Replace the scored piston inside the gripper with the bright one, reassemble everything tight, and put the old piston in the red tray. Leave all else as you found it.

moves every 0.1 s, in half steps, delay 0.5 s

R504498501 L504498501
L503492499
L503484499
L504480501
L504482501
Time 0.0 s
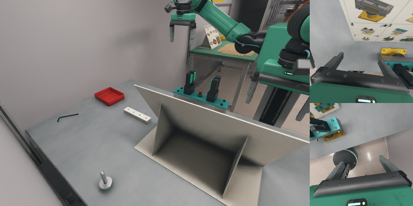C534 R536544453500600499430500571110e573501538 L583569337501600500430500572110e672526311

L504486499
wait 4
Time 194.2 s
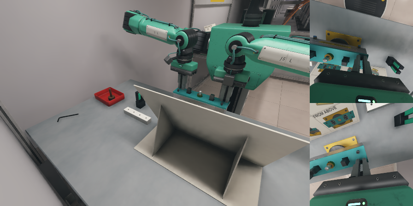C534 R532587409500600500437500578009e474521480 L571588379500600500574500433009e641542318

L503500502500526500500
hold
hold
R503500502500500500510 L503500502500498500510
L503500502500498500509
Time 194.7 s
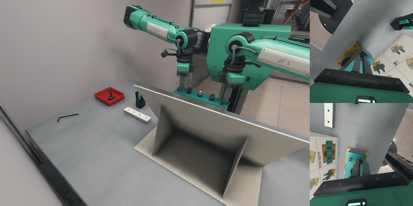C534 R532587409500600500533500594009e476516480 L571588379500600500480500402009e640547318

R503498502
hold
R502498501500492500500 L501500498500492500500
R503498500500452500500 L501500498500454500500
R503498500500410500500 L502498501500412500500e503488500
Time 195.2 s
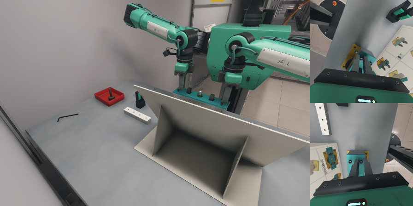C534 R532587409500600500545500589019e477514481 L572588380500600500469500405019e640547318

R502500501500390500500 L502498501500390500500
R502500501501386498500e492522494 L502498501500386500500
R502498501501384498500 L502498501502384501500
R503498500500386500500 L503498500500384500500e506484499
R502498501500386500500 L504498501500384500500
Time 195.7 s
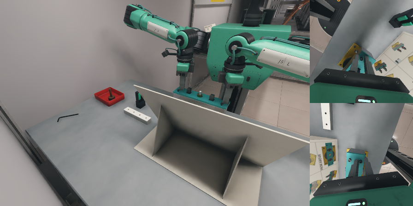C534 R533587409500600500523500597019e476515480 L572588380500600500491500400018e640547318

R502498501500384500500e495518496 L503498502500386500500
R502498501500384500500 L502500501500386500500e504482501
R503498500500384500500 L502498501500384500500
R503498502500386500500 L502498501500384500500
R502500501500386500500e496518495 L502498501500386500500e503480502
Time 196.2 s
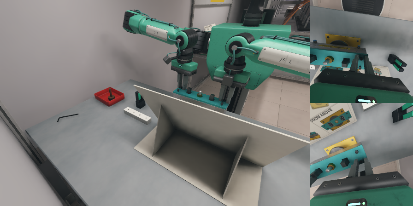C534 R533587409500600500428500569019e474521480 L572588379500600500582500442018e641543318

R502500501500386500500 L502498501500386500500
R503498500500386500500 L503498502500386500500
R504498501500384500500e496518495 L502500501500384500500
R502498501500384500500 L502498501500384500500e506476502
R502498501500384500500 L502498501502384501500
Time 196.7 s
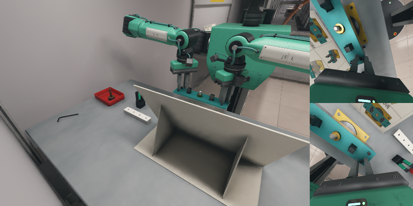C534 R533587409500600500404500472019e472526479 L572588380500600500591500542018e642538319

R502498501500386500500 L502496501502386501500
R503498500500386500500e499516492 L503498500500386500500
R503498500500384500500 L503498500500384500500
R503498502500384500500e498514496 L502498501500384500500e502472507
R503500502500384500500 L503500502500384500500
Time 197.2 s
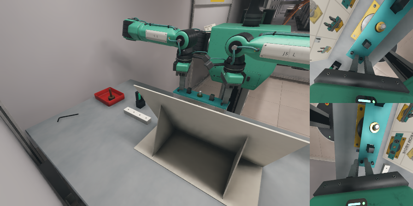C534 R532587409500600500477500403019e472531479 L571588380500600500509500600018e642532320

R502498501500386500500 L503498502500386500500
R503498500500386500500e498514496 L502498501502386501500
R502498501500386500500 L500498500502386501500e504474508
R502498501500392500500 L503498500500392500500
R502498501501430498500 L503496502500430500500
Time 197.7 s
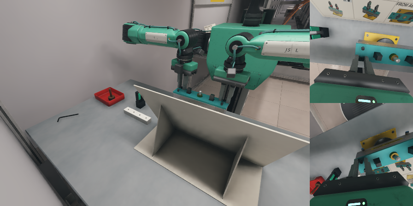C534 R533586409500600500572500431019e471535478 L571588379500600500418500558018e643526321

hold
R503498500500496500500
R504498501499500502482 L503500500499500502482
hold
hold
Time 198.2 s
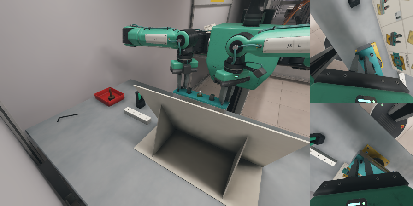C534 R532586409500600500597500523019e470539477 L572588380501600500407501463018e644519323

hold
hold
hold
R503498502500546500500 L502498501500546500500
R503498502500594500500e500488503 L502500501500594500500e495524494
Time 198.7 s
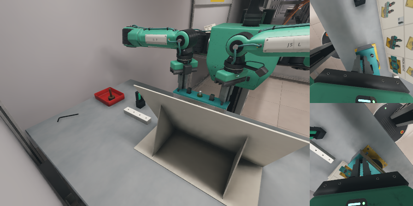C534 R532586409500600500596500528009e470539477 L571588380500600500409500459009e644518323

R503498502500614500500 L503500500500614500500
R503498502500616500500e503482502 L503500500500614500500
R503498502500616500500 L502500501500616500500
R503498502500616500500 L502500501498616499500e492526494
R503498502500616500500 L502500501497616500500
R503498502502616501500e503480500 L502500501499614502500
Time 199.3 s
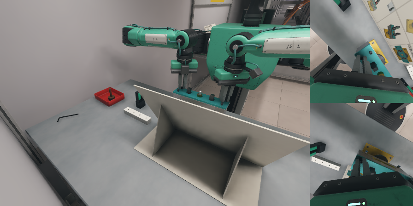C534 R532586409500600500599500485009e470538477 L572588380500600500400500501009e644520322

R503498502502616501500 L502500501500614500500
R503498502500616500500 L502500501500614500500e495524496
R503498502500614500500 L502500501500616500500
R503498502500614500500e504482501 L502500501500616500500
R503498502502614501500 L502500501500616500500
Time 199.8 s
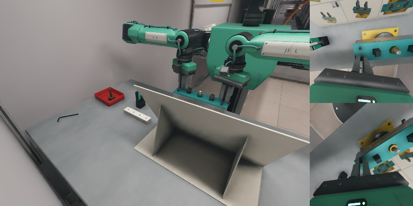C534 R532586409500600499536499407009e471534478 L572588380500600500451500587009e643527321

R503498502502614501500 L502500501500614500500e497518498
R503498502500616500500 L502500501500616500500
R503498502500616500500e504484501 L503500502499614502500
R503498502500616500500 L503500502499616502500
R503498502502614501500e503480502 L503500502500616500500
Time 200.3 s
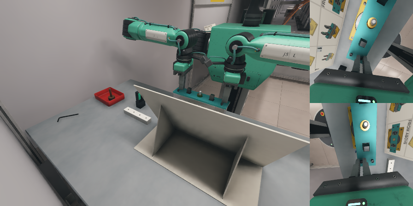C534 R532587409500600499438500422009e472530479 L572588379500600500551500586009e643534319

R505498504502614501500 L503500502500616500500
R505500504499616502500e506480502 L503500502500616500500
R505500504499616502500 L503500502500616500500e494518501
R505500504500614500500 L503500502500614500500
R505500504501614498500e506484499 L503500502500614500500
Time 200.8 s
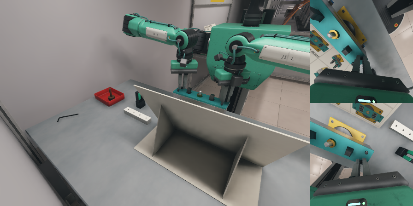C534 R532587409500600500401500515009e473525479 L571588379500600500600500499009e642539319

R505500504500616500500 L503500502500614500500
R503500502500616500500e508478499 L503500502500616500500e500514500
R503500502500608500500 L504500501500608500500
R503500502500570500500 L504500501500570500500
hold
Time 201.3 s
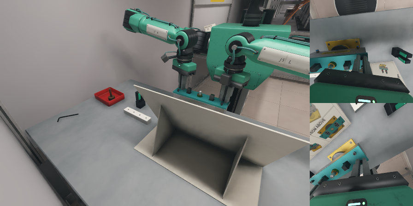C534 R532587409500600499463500593009e474520480 L571588379500600500550500413009e641544318

L504500501500504500500
hold
R503500502502500501510 L504500501500500500510
L504500501500498500509
hold
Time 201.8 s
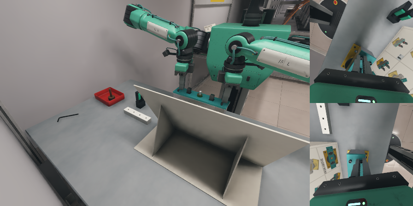C534 R532587409500600499544500590009e476515480 L571588380500600500469500405009e640547318

R502498501
R502498501500490500500 L502498501500492500500
R502498501501452498500 L502498501500454500500
R502498501501412498500e494518498 L502498501500412500500
R502498501498390499500 L502500501500390500500e502486501
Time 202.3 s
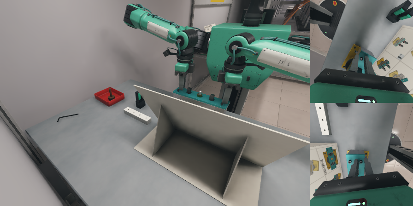C534 R533587409500600500545500589019e476515480 L572588380500600500469500405018e640547318

R503498502498384499500 L502498501500384500500
R504498501500384500500 L502498501500384500500
R503498500500386500500e493520492 L502498501500386500500e505482504
R501498498500386500500 L503498500500386500500
R502498501500386500500 L504498501500386500500
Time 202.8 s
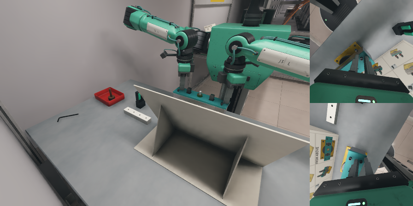C534 R532587409500600500503500600019e476517480 L571588380500600501511501401018e640547318

R503500502501384498500e496518495 L503500502500384500500e504484501
R502498501501384498500 L502498501500384500500
R502498501500384500500 L502498501500384500500
R502498501500386500500e495518494 L502498501500384500500e506480502
R503500500500386500500 L502498501500386500500
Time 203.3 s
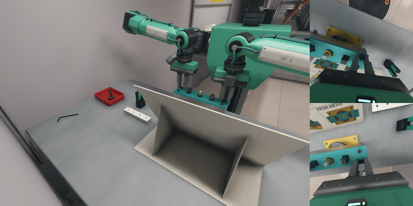C534 R533587409500600499415500553019e474522480 L572588379500600500592500460018e641542318

R503498500500384500500 L502498501500386500500
R503498502500384500500e496518495 L502498501502386501500
R502498501500386500500 L502498501500386500500
R503498500500386500500e498514496 L504498501500384500500e502476504
R502498501500386500500 L502498501500384500500
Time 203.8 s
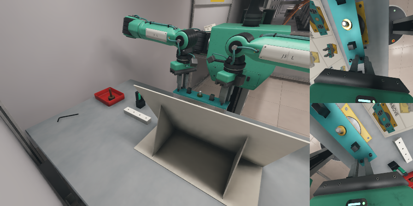C534 R532587409500600500412501453019e472527479 L571588379500600500580500560018e642537319

R503498502500384500500 L502496501502384501500
R503500502500384500500e497516498 L502498501502386501500e505478504
R503498500500386500500 L503498500500386500500
R503498500500386500500 L503498502500384500500
R502498501501384498500e497518498 L503498502500384500500e502478507
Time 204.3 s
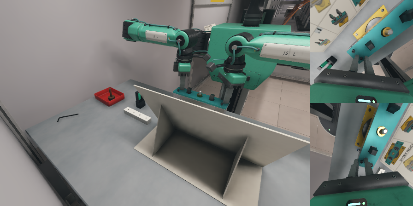C534 R532586409500600500497500400019e471532478 L572588380500600500488500599018e643531320

R502498501501384498500 L502500501500386500500
R502498501498386499500e498514499 L500498500500386500500e504472508
R503498500498394499500 L502498501502394501500
R502498501500432500500 L502496501500432503500
R502500501500474500500 L503498500499474502500
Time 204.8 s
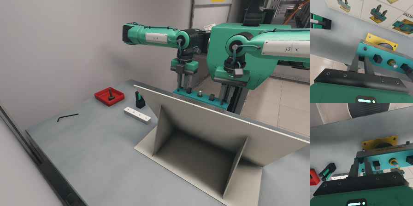C534 R533586409500600500585500447019e471536477 L572588380500600500408500539018e643525321

R503498500500496500500
R504498501500500500481 L503500502500500500482
hold
R503498502
hold
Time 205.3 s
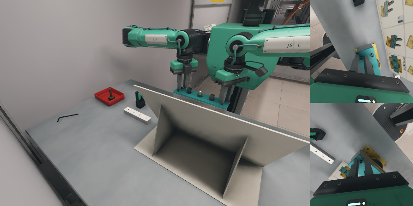C534 R532586409500600500596500527019e470539477 L571588380500600500409500459018e644519323

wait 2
R503498502500546500500 L502498501500546500500
R503498502500594500500e502486501 L502498501500594500500e498524493
R503498502500616500500 L502498501500614500500
R503498502500616500500 L502498501500614500500
R503498502502614501500e503484500 L502498501500614500500e496528492
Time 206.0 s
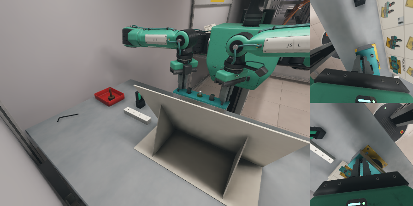C534 R532586409500600500596500527009e470540477 L571588380500600500409500459008e644518323

R503498502502614501500 L502500501500616500500
R503498502500614500500 L502500501500616500500
R503500502500616500500e503484500 L502500501500616500500e496526495
R503500502502616501500 L502500501499614502500
R503500502502614501500 L502500501499614502500
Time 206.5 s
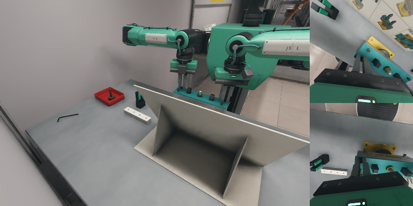C534 R532586409500600500589500455009e470537477 L572588380500600500405500531008e644524321

R503500502502614501500e504484498 L502500501500614500500
R503500502500616500500 L502500501500616500500
R503500502500616500500e504482501 L502500501500616500500e497520498
R503500502500614500500 L502500501500614500500
R503500502502614501500 L502500501499616502500
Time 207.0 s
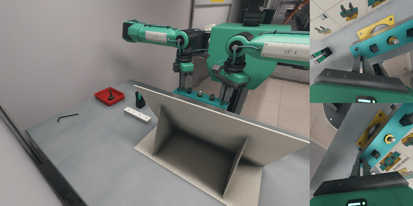C534 R532586409500600500505500400009e471532478 L572588380500600500480500598008e643530320

R503500502502614501500e504480501 L502500501499614502500
R503500502500614500500 L503500502499614502500e494518501
R503500502499616502500 L503500502500614500500
R503500502500616500500 L503500502500616500500
R503500502500616500500e506484499 L503500502500616500500e496518499
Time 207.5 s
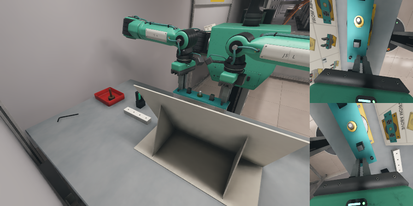C534 R532586409500600500416500445009e472528479 L572588379500600501575499566008e642536319

R503500502500614500500 L503500502500614500500
R503500502502614501500 L503500502500616500500
R503500502502614501500e507482498 L503500502500616500500
R503500502499616502500 L503500502500616500500e497512500
R503500502499616502500 L503500502500616500500
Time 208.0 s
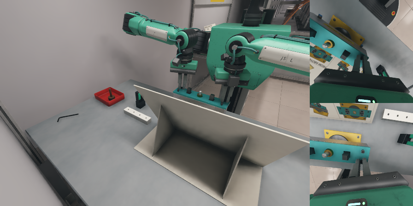C534 R532586409500600500411500545009e473523479 L571588379500600500595500469008e641542318

R503500502500608500500e508480499 L504500501500608500500
R503500502500568500500 L504500501500568500500
R503500502500526500500 L504500501500526500500
hold
hold
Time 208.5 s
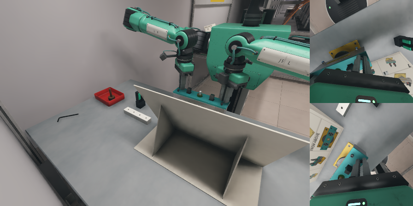C534 R532587409500600500494500600009e475518480 L571588379500600500520500402008e640545318

R503500502502500501510 L504500501500498500510
R503500502502500501509
R503500502500498500500
hold
R502498501500492500500 L502498501500492500500
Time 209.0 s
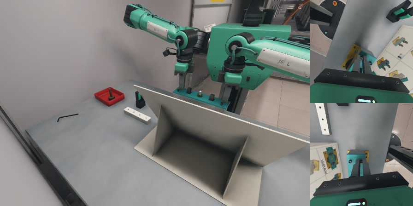C534 R532587409500600499544500590009e476515480 L571588380500600500469500405008e640547318

R502498501500454500500 L502498501500454500500
R502498501500410500500 L502498501500412500500
R502498501500388500500e492522497 L502500501500390500500
R502498501501386498500 L502498501500386500500
R503498500501384498500 L503498500500384500500e504480501
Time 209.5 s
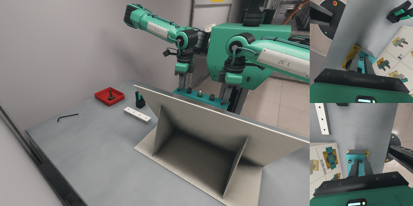C534 R533587409500600500544500590018e476515480 L572588380500600500469500405018e640547318

R503498500500386500500 L502498501500384500500
R502498501500386500500e495520494 L502498501500384500500
R503498502500386500500 L502498501500386500500
R502498501500386500500e495516496 L502498501500386500500
R503500500500384500500 L502498501500384500500
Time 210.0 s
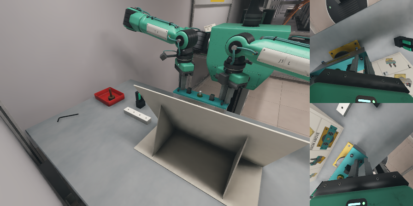C534 R532587409500600500472500596018e475519480 L572588380500600500541500409018e640545318

R503500500501386498500 L503498500500386500500e507478500
R502498501501386498500 L503498500500386500500
R502498501500384500500e496514499 L503498502500384500500
R503498502500384500500 L502498504500384500500
R504498501500384500500 L503498502500386500500
